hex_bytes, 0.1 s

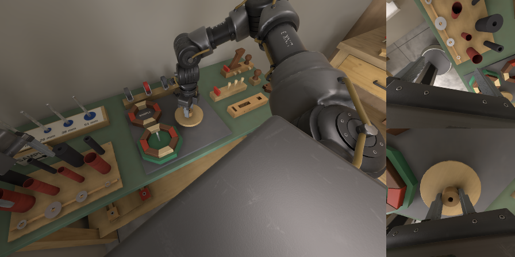R -20 532 472, 0 100 0, 38 0 92, 35. L -386 354 114, 0 100 0, 23 0 97, 110. Camera 1464, 0 82 58, 100 0 0

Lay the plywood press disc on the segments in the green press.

83B77673E801805762FFF800800800800800800000
